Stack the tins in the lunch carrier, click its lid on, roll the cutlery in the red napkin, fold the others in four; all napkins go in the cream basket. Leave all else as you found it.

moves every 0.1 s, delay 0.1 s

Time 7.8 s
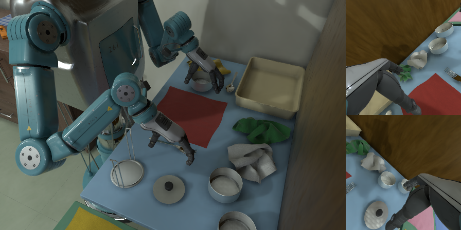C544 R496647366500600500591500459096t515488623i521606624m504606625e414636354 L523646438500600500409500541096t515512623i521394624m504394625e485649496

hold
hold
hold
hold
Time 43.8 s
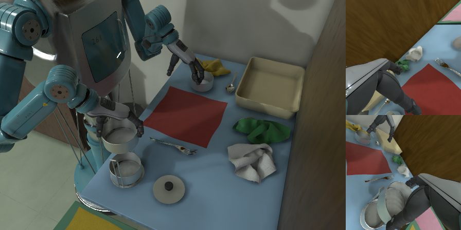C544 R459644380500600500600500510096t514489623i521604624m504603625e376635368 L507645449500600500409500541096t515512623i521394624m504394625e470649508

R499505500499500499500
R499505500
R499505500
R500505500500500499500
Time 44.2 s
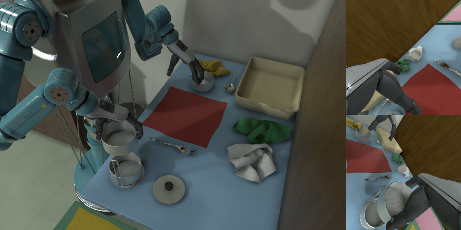C544 R459646380501600498599499510096t514489623i521604624m504603625e374635370 L507645449500600500409500541096t515512623i521394624m504394625e470649508

R500506500
R500506500
R500506500
R500506500
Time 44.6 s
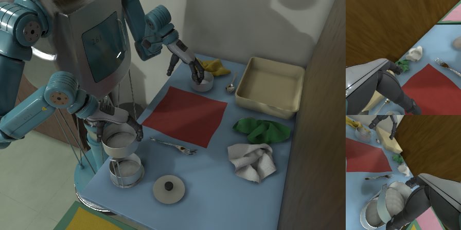C544 R459649380502600498599498510096t514489623i521604624m504603625e371636372 L507645449500600500409500541096t515512623i521394624m504394625e470649508

R500505500
R500505500
R500505500
R500504500
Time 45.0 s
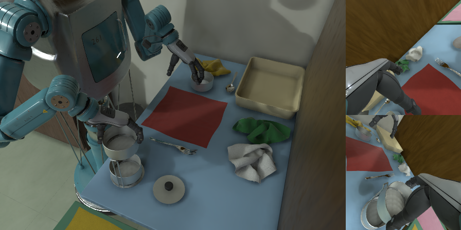C544 R459651380502600498599498510096t514489623i521604624m504603625e370637373 L507645449500600500409500541096t515512623i521394624m504394625e470649508

R500502500
hold
hold
R500503500
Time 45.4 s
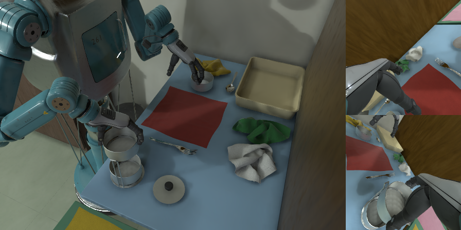C544 R459652380502600498599498510096t514489623i521604624m504603625e370637374 L507645449500600500409500541096t515512623i521394624m504394625e470649508

R500506500
R500510501t501516504
R500514500e496505510
R500517500
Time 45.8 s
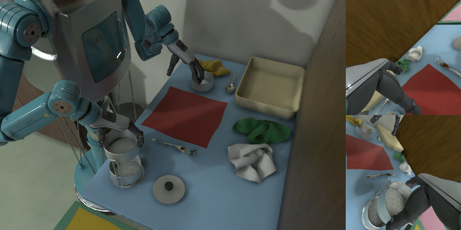C544 R459657380502600498599498510096t515488623i521604624m504603625e369638376 L507645449500600500409500541096t515512623i521394624m504394625e470649508

R500518500
R499518501
R500518501
R500517500
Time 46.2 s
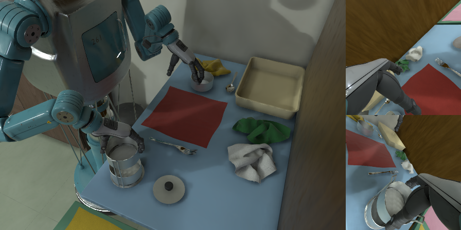C544 R458663380502600498599498510096t515488623i521604624m504603625e367639379 L507645449500600500409500541096t515512623i521394624m504394625e470649508

R500516500
R500512500
R500508500
Rt499517504
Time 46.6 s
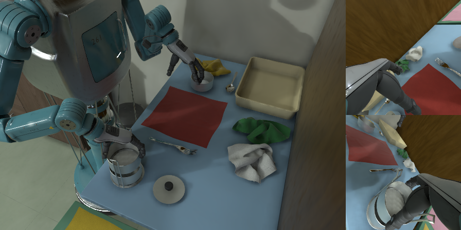C544 R459670380502600498599498510096t515488623i521604624m504603625e365640382 L507645449500600500409500541096t515512623i521394624m504394625e470649508

hold
hold
R500501500
R500502500
R500503500
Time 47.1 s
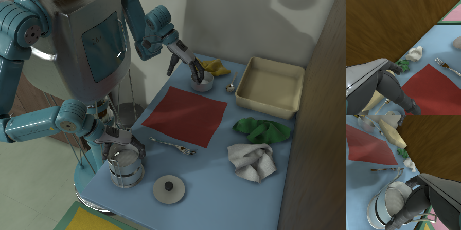C544 R459670380502600498599498510096t515487623i521604624m504603625e365640382 L507645449500600500409500541096t515512623i521394624m504394625e470649508

R500504500
R500504500
R500504500
R500504500
